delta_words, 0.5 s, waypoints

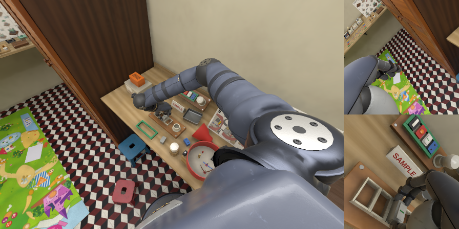R -46 649 468, 14 98 -14, 70 0 72, 30, tips 13 25 124, 24 69 125, 6 70 124, -10 43 56, -22 42 51. L -399 179 158, 0 100 0, 59 0 -81, 96, tips 15 12 123, 21 -106 124, 4 -106 125, -13 -107 122, -28 -104 102. Base. Head -36 54. Camera 695, 0 80 60, 100 0 0

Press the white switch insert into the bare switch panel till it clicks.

R down 3 away 2 tipaway 0 close 15t505535487i498482495m500484494r500500500l500500500 L down 1 away 3 tipaway 0 B500500500
